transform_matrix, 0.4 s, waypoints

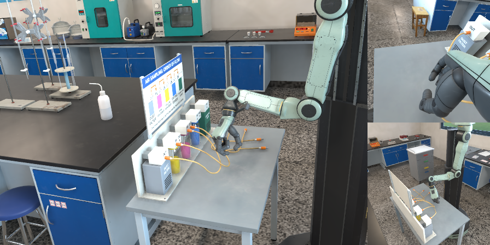R 327 -288 136, -10 37 -92, 97 -17 -17, 14, tips 22 33 129, 23 79 131, 8 53 89, -13 48 79. Base. Camera 1318 697 895, -55 -74 -39, -77 63 -9
matrix: 0.224 0.969 -0.100 0.327 0.913 -0.173 0.370 -0.288 0.341 -0.174 -0.924 0.136; gripper: 0.014; thumb: 0.022 0.033 0.129; index: 0.023 0.079 0.131; middle: 0.008 0.053 0.089; ring: -0.013 0.048 0.079
base: 0.000 0.000 0.000

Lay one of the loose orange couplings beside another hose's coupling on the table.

matrix: 0.225 0.969 -0.100 0.326 0.913 -0.173 0.370 -0.289 0.341 -0.174 -0.924 0.136; thumb: 0.023 0.033 0.128; ring: -0.013 0.048 0.080
base: 0.008 -0.001 -0.136
